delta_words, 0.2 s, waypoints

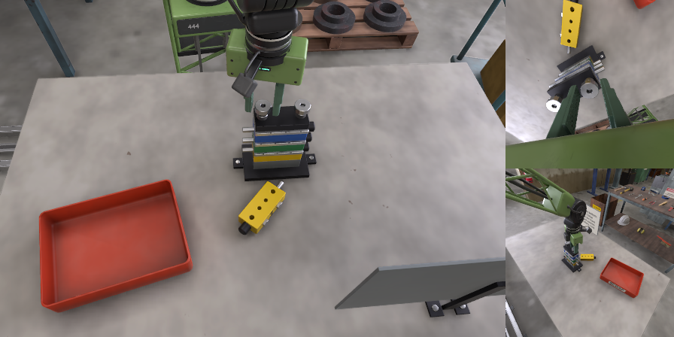R 31 468 414, 0 100 0, -99 0 16, 36. Base. Camera 638, 3 85 53, 100 -3 0

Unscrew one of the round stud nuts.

R right 0 cw 20 B500500500
